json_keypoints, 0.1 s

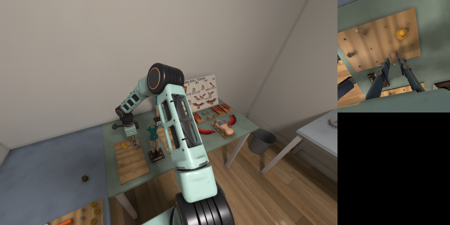R 556 97 77, 1 -1 -100, 100 0 1, 29. Base. Camera -3 100 765, 70 -32 -64, -41 -91 0
{"arm": {"points": [555.0, 98.0, 196.8, 531.0, 96.5, 76.6, 580.5, 96.7, 76.9]}, "base": [0.0, 0.0, 0.000]}

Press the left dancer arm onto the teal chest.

{"arm": {"points": [554.7, 98.0, 166.8, 531.0, 96.5, 46.6, 580.5, 96.7, 47.0]}, "base": [0.1, 0.0, 0.000]}
